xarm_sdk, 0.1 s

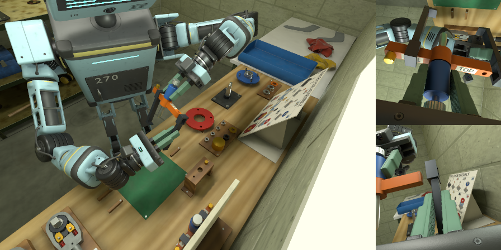R 533 79 247, -15 95 29, 99 15 -1, 11. L 429 110 308, 14 -82 -56, 99 15 1, 30. Base. Camera 871 -70 701, -57 33 -75, 43 90 7
right.set_servo_cartesian([532.5, 79.1, 246.8, -1.1, -73.0, -80.2])
right.set_gripper_position(82)
left.set_servo_cartesian([429.4, 110.3, 308.1, 178.7, 56.2, 97.8])
left.set_gripper_position(231)
base.move(0.0, 0.0, 0.0)

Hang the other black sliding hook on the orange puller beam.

right.set_servo_cartesian([528.9, 81.2, 244.3, 0.7, -72.4, -81.9])
right.set_gripper_position(3)
left.set_servo_cartesian([428.7, 110.7, 310.5, 179.6, 57.2, 98.5])
left.set_gripper_position(1)
